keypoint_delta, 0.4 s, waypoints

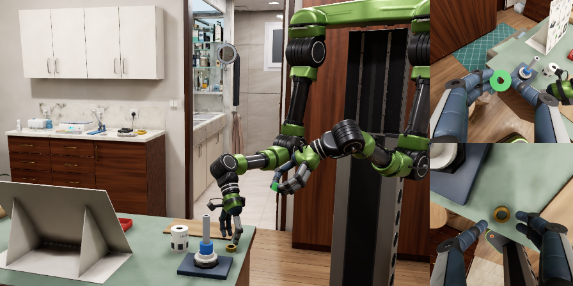R 59 548 1235, 0 100 1, -39 -1 92, 48, tips 0 -32 145, 12 32 146, -12 33 146. L 182 318 1053, -71 62 -35, -44 0 90, 24, tips 0 21 145, 12 -20 146, -12 -20 146. Base. Camera 1399, 0 18 98, 100 -1 0

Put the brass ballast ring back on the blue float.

R501532501500500494496500502t500499500i500499500m500499500 L499500500507501488495501513t500473487i500523491m500522491 B500500500
